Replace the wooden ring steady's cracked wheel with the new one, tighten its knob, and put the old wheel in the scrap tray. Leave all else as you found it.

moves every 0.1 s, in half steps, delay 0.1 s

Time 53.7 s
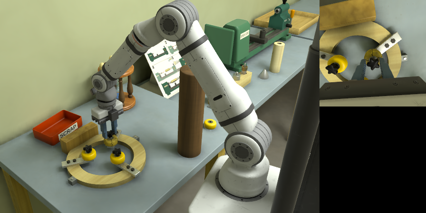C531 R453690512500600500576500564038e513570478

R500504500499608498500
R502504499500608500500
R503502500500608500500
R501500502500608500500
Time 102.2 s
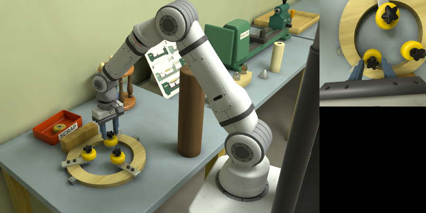C531 R453692513500600500434500425043e512570478

R500500500500388500500
R500500500500388500500
R500500500500386500500
R500500500500386500500
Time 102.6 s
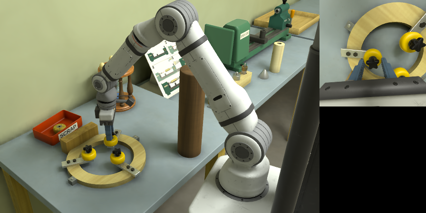C531 R453692513500600500511500401043e512570478

R500500500500388500500
R500500500500388500500
R500498500500386500500
R500498500501386502500
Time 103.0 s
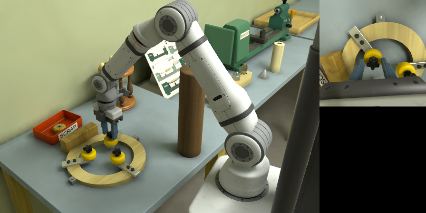C531 R453692513500600500581500441043e512570479

R500500500501388502500
R500500497500388500500
R499500498500390500500
R500500500500408500500
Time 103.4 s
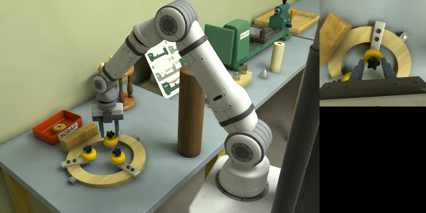C531 R453692512500600500598500521043e512570478

R500500500500430500460
R500498500500460500460
R500498500500490500460
R500500500500524500500
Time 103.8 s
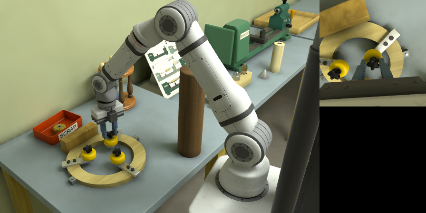C531 R453692512500600500580500560031e512570478

R500500500500556500500
R500500500500586500500
R500500500500604500500
R500500500500612500500
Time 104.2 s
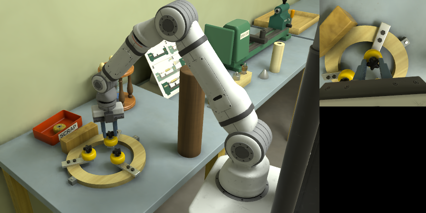C531 R453692513500600500599500517030e512570478

R500500500500614500500
R500500500500614500500
R500500500500612500500
R500500500500612500500
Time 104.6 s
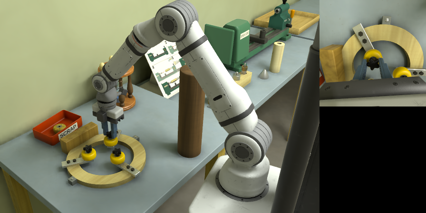C531 R453692513500600500578500438030e512570479

R500500500500614500500
R500500500500614500500
R500500500500614500500
R500500500500614500500
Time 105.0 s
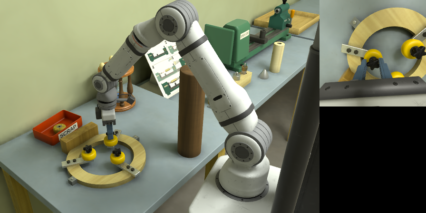C531 R453692513500600500507500400030e512570479

R499500498500612500500
R499500498500612500500
R499500498500614500500
R499500498500614500500
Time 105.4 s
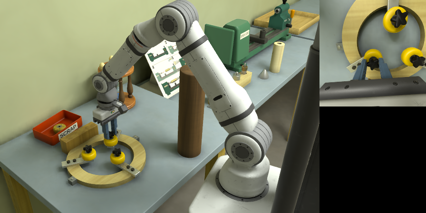C531 R453692513500600500430500428030e512570478

R499500498500612500500
R499500498500612500500
R499500498500614500500
R499500498500614500500
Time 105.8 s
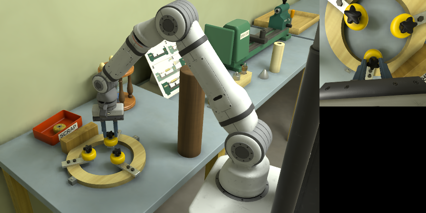C531 R453692512500600500400500503030e512570478

R499500498500614500500
R499500498500614500500
R499500498500612500500
R499500498500612500500
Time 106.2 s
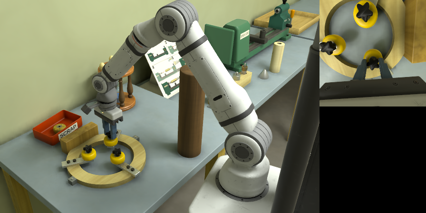C531 R453692512500600500436500577030e512570478

R499500498500614500500
R497500500500614500500
R497500500500606500500
R500500500500566500500
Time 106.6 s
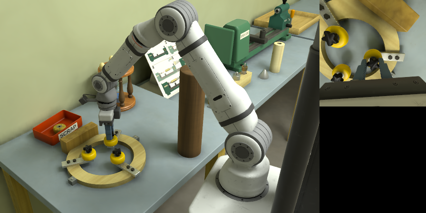C531 R453692512500600500513500599030e512570478

R500500500500524500500
hold
hold
R500500500500498500513
R500500500500490500500
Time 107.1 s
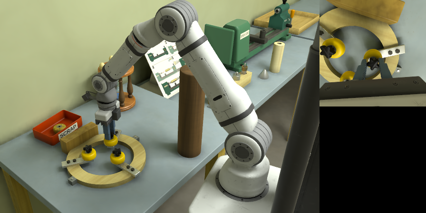C531 R453692512500600500533500595030e512570478

R500500500500452500500
R500500500500412500500
R502500499500392500500
R502498499500388500500
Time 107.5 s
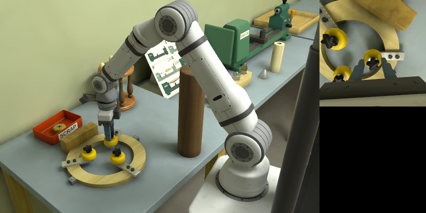C531 R453692512500600500499500600043e512571478

R501498502500386500500
R501500502500386500500
R500500500500388500500
R500500500500388500500
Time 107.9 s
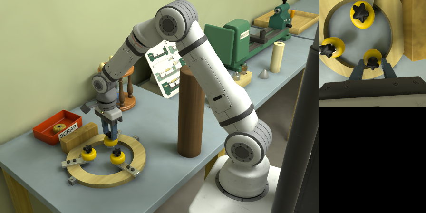C531 R453692512500600500419500558043e512570478

R500500500500388500500
R500500500500388500500
R500500500500386500500
R500498500500386500500
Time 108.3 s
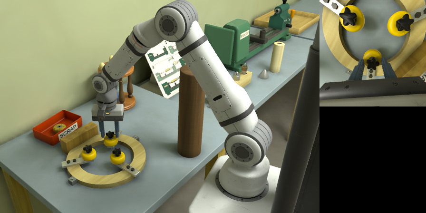C531 R453692512500600500401500490043e512570478

R500498500500388500500
R500500500500388500500
R500500500500388500500
R500500500500388500500
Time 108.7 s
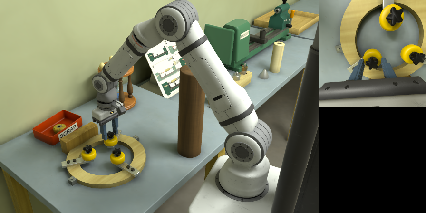C531 R453692512500600500441500419043e512570478

R500500500500386500500
R500500500502386499500
R500500500502388499500
R502498499500388500500
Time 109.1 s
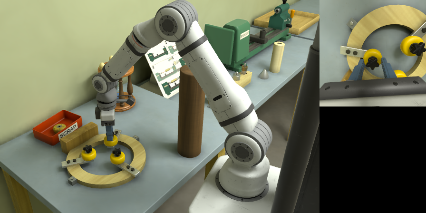C531 R453692512500600500520500402043e512570478

R502498499500388500500
R503500500500388500500
R500500500500386500500
R500500500500386500500
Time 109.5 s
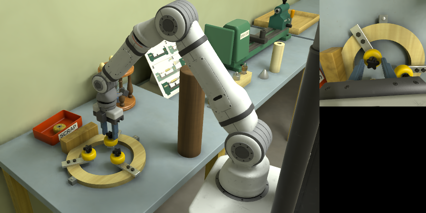C531 R453692512500600500586500449043e512570478

R501500502500388500500
R501500502500392500500
R500500500500410500500
R500498500500432500460
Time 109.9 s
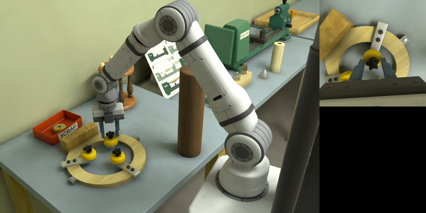C531 R453692513500600500596500528043e512570479

R500498500500462500460
R500500500500490500460
R500500500500522500500
R499500498500550500500
